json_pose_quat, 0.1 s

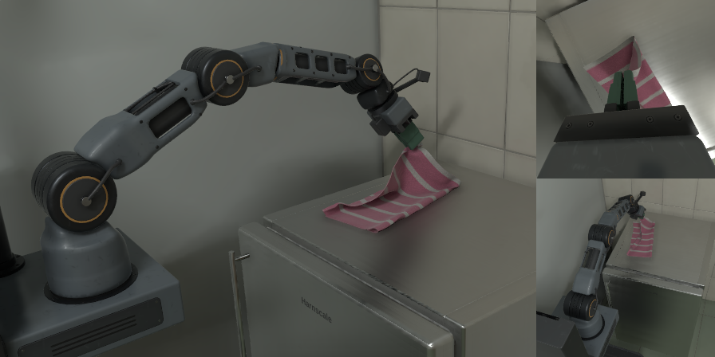R 773 -41 966, 52 -26 -81, -22 -96 16, 2. Camera -178 -1027 1385, 48 81 -34, 84 -53 -9
{"arm": {"position": [0.773, -0.041, 0.966], "rotation": [0.111, 0.949, -0.085, 0.284], "gripper": 0.002}}

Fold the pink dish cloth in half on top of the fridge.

{"arm": {"position": [0.786, 0.001, 0.944], "rotation": [0.113, 0.948, -0.007, 0.297], "gripper": 0.001}}
